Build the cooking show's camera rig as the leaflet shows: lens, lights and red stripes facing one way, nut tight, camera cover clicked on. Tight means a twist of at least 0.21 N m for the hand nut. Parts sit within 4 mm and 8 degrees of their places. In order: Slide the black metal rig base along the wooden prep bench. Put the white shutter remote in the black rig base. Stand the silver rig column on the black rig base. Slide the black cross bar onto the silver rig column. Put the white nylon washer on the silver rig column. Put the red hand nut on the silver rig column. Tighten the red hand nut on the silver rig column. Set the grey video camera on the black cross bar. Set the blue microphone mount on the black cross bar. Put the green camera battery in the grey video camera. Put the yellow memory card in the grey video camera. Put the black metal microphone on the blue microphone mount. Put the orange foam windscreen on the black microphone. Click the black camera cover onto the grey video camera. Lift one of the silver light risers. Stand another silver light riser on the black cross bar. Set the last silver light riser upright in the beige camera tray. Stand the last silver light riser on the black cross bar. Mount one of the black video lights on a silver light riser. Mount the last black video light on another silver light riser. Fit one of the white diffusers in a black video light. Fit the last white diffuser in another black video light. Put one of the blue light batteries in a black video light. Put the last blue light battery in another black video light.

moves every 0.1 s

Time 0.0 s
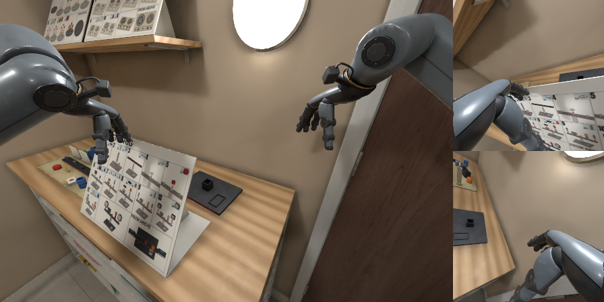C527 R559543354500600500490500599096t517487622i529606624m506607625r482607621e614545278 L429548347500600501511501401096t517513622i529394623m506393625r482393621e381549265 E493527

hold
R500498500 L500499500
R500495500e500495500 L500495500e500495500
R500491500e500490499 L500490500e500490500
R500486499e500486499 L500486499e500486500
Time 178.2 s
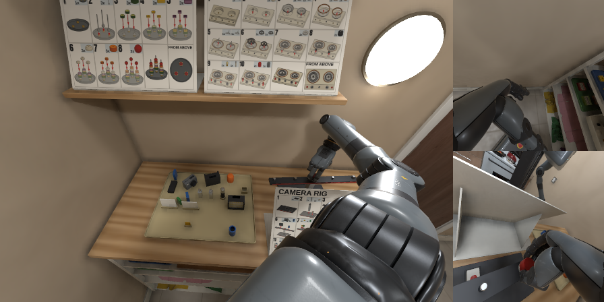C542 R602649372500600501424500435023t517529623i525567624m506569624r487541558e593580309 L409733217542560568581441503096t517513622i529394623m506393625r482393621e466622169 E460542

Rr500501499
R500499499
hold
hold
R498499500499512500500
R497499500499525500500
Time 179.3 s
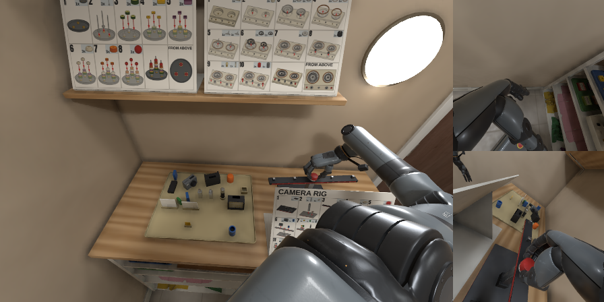C542 R601650372501600499406501535023t517529623i525567624m506569624r486543556e605582287 L409733217542560568581441503096t517513622i529394623m506393625r482393621e466622169 E460542

R500499501501553500500m500493498
R501499501501548501500t502514496i500493498m500491497
R500500501501543500500e504499465
R499500501501539500500e500505471
R499499500501537500500e497510476
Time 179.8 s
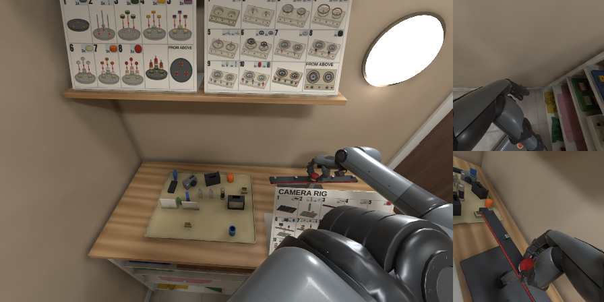C542 R601650372500600499464501593023t517529623i525567624m506569624r486543556e609580265 L409733217542560568581441503096t517513622i529394623m506393625r482393621e466622169 E460542

R500499500501539499500
R500499501501541499500
R499499501501545500500
R500499501500550499500
R500499501500553499500
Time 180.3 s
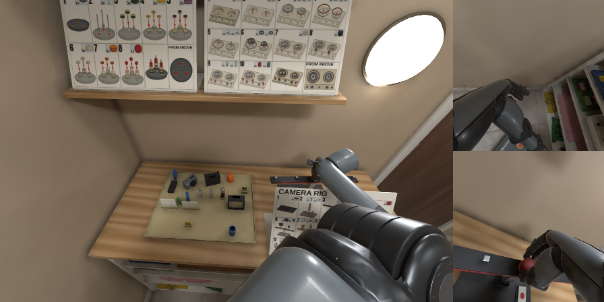C542 R601650372499600500537501593023t517529623i525567624m506569624r486543556e600598259 L409733217542560568581441503096t517513622i529394623m506393625r482393621e466622169 E460542

R500499500500554499500
R501499500499554499500
R502499500499554499500
R501499499499540499500
R500499499499518498500
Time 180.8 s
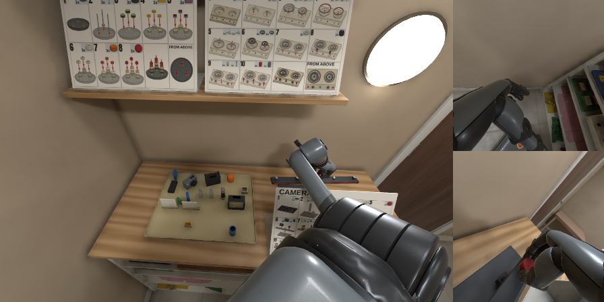C542 R602650372499600501597501525023t517528623i525566624m506568624r486543556e583614274 L409733217542560568581441503096t517513622i529394623m506393625r482393621e466622168 E460542

R500499499499504499500
hold
Rt501513497i500496499m500494498
hold
Rt501506499i500498500m500497499
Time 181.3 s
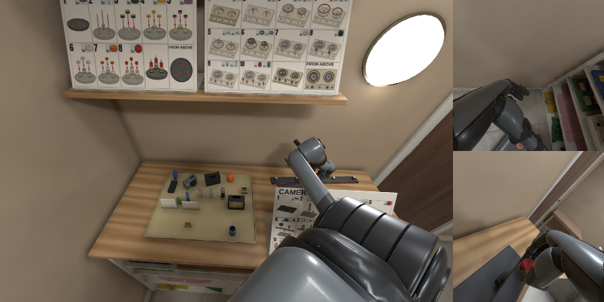C542 R602650372500600500598500521023t517528623i525566624m506568624r486543556e582614276 L409733217542560568581441503096t517513622i529394623m506393625r482393621e466622169 E460542

Rt500500499i500501500m500499500
Rt500499500m500501500
Rt500499500i500502500m500502500
R500499499t500499500i500502500m500503500
Rt500498500i500503500m500504500
Rt500494500i500505500r500498504
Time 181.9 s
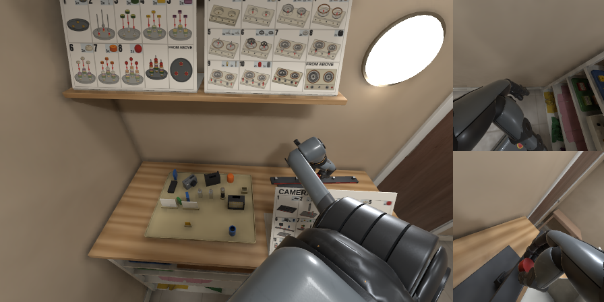C542 R602650372500600500598500521030t517525623i526569624m506572624r486543556e582614276 L409733217542560568581441503096t517513622i529394623m506393625r482393621e466622169 E460542

Rt500494500r500497506
Rt500496500m500501500r500498507
Rr500499506
R500500500500492500500r500500505
R501499501499480499500e515490485
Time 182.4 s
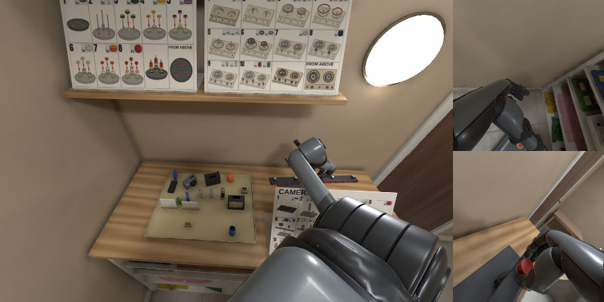C542 R602650372500600500597500526038t517519623i526573624m506574624r487540565e583614275 L409733217542560568581441503096t517513622i529394623m506393625r482393621e466622169 E460542

R502499500499466499500
R501500500500453500500
R500500499501446500500e533469465
R499499499501444500500
R499499500501446501500
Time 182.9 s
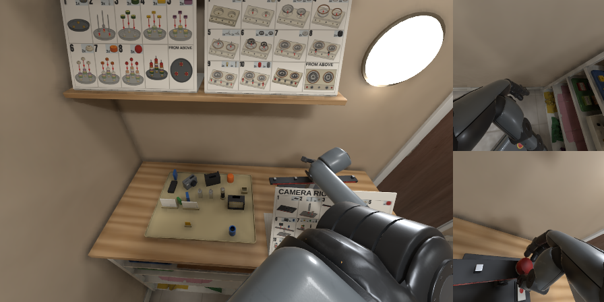C542 R602650372502600499543500590038t517519623i526574624m506574624r487541567e598600260 L409733217542560568581441502096t517513622i529394623m506393625r482393621e466622169 E460542

R499498501501449501500
R499499500501453501500
R500499500500458501500e520457517
R501499500500461501500
R500499500500461501500
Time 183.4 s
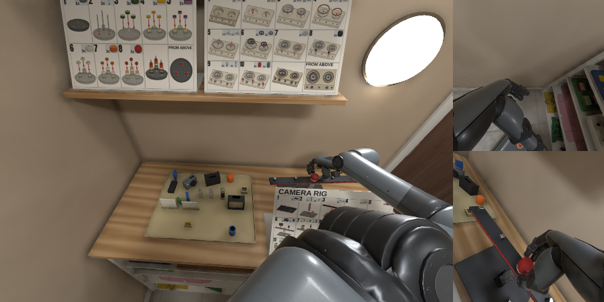C542 R602650372502600500460500592038t517519623i526574624m506574624r487541567e610578265 L409733217542560568581441502096t517513622i529394623m506393625r482393621e466622169 E460542

R499498500500457501500e493515527
R499498501500450501500
R499500500500445501500
R499499500500443501500
R499499500499443501500
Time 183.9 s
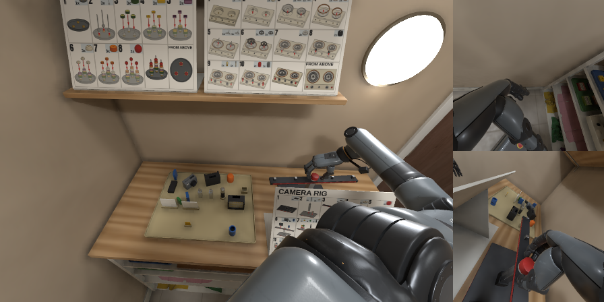C542 R601650372500600502402500521038t517519623i526574624m506574624r487541567e605582286 L409733217542560568581441503096t517513622i529394623m506393625r482393621e466622169 E460542

R499498500499444500500t500504500i500499500m500498500
R499498500500444500500t500501500m500499500
R500498499500444500500t500502500m500499500
R501498499499454499500t500506499i500497500m500497499r500500498e480492531
R501498500499477499500t499504500m500496500r500499500
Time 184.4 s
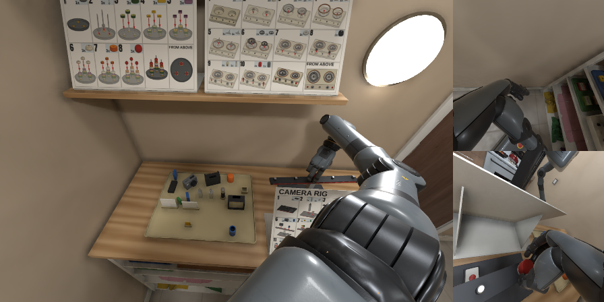C542 R602649371499600501430500429034t517522623i526572624m506572624r487541566e593579310 L409733217542560568581441503096t517513622i529394623m506393625r482393621e466622169 E460542

Rt499499500i500496500m500496500r500500501
R500499499499499500500i500497501m500496501r500500501
Ri500497500m500496500
Ri500496500m500495500
Ri499494500m500499500
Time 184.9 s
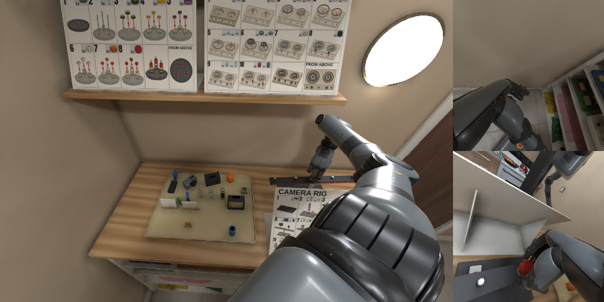C542 R602649371499600500434499425029t516521623i525567624m506566625r487540567e592579312 L409733217542560568581441503096t517513622i529394623m506393625r482393621e466623169 E460542

hold
Ri500495500m500501500
Ri500498500m500499500
Rt501507499i500497499m500496499r500500499
Rt501511498i500496498m500495498r500500497
Rt501509499
